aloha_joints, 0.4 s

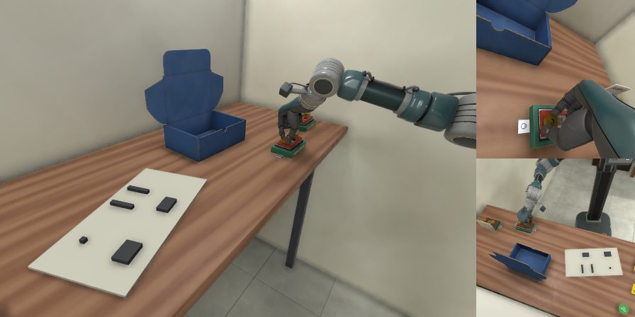R joints -11 57 20 102 32 -75 46, 442 -540 50, -1 0 -100, 71 -71 0, 9, tips 19 29 124, 15 61 125, 7 45 62, -10 43 56, -22 42 51. Torso joints 725. Base. Camera 346 188 345, 28 -84 -46, -94 -34 5
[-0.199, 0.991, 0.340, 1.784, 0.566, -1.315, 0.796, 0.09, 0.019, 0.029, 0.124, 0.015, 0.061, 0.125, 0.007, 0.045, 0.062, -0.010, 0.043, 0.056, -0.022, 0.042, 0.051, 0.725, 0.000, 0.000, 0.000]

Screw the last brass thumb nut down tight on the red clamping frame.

[-0.167, 0.988, 0.314, 1.786, 0.536, -1.356, 0.852, 0.00, 0.028, 0.072, 0.101, 0.025, 0.021, 0.102, 0.007, 0.044, 0.063, -0.010, 0.043, 0.056, -0.021, 0.042, 0.051, 0.725, 0.000, 0.000, 0.000]
